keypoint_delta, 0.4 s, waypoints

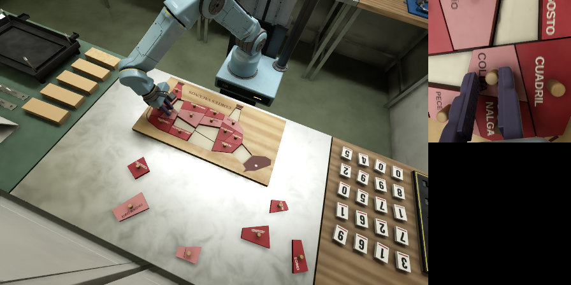R -114 657 492, 52 85 -12, -23 0 -97, 21. Base. Camera 697, 9 87 48, 99 -10 0

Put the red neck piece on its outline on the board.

R500485500499500496501500504 B500499500
